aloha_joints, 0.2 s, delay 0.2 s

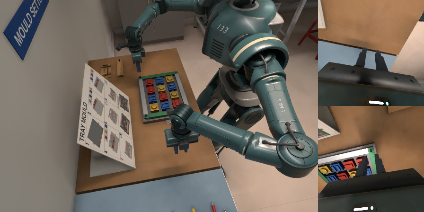R joints 75 45 -83 104 -101 89 58, 447 -190 109, 0 0 -100, 1 -100 0, 22. L joints 68 83 -79 127 -99 83 -45, 329 340 118, 0 0 -100, -100 -1 0, 26. Torso joints 429. Base. Camera 426 718 832, -5 -65 -76, -99 15 -6
[1.186, 1.450, -1.378, 2.223, -1.723, 1.453, -0.782, 0.23, 1.306, 0.791, -1.446, 1.823, -1.764, 1.556, 1.010, 0.20, 0.429, 0.000, 0.000, 0.000]

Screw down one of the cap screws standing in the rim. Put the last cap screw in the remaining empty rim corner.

[1.187, 1.450, -1.377, 2.229, -1.724, 1.455, -0.777, 0.23, 1.306, 0.796, -1.445, 1.827, -1.763, 1.555, 1.009, 0.20, 0.429, -0.007, -0.009, 0.015]
